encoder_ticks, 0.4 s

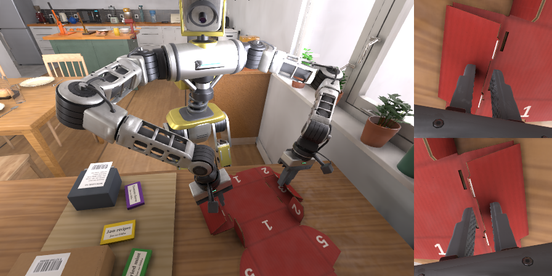R joints 92 37 -118 101 -87 50 -116, 428 -112 49, 1 24 -97, -5 -97 -24, 20. L joints 75 45 -96 98 86 -65 50, 438 148 48, -1 -24 -97, -4 -97 24, 20. Torso joints 413. Base. Camera 738 -285 564, -74 32 -59, 39 92 1
3092,2465,700,3198,1056,2616,727,20,2903,2555,957,3164,3028,1313,2618,20,413,0,0,2048

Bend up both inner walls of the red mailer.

3090,2464,699,3198,1050,2617,731,23,2900,2557,960,3166,3026,1315,2617,23,414,0,0,2048
